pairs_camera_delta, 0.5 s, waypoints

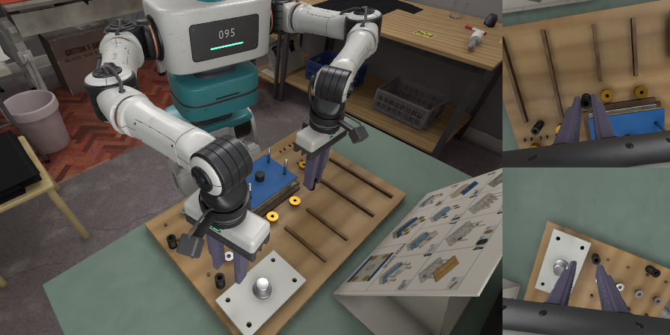R -40 184 554, -1 72 69, -83 -39 40, 38. L 151 31 744, -1 72 69, -74 46 -50, 19. Base. Camera 619, 1 -72 -69

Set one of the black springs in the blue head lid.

R: position x=+0 y=+0 z=+0 | L: position x=-52 y=-70 z=-15 rotation rx=+0.2 ry=+0.0 rz=+0.0 grip=-4
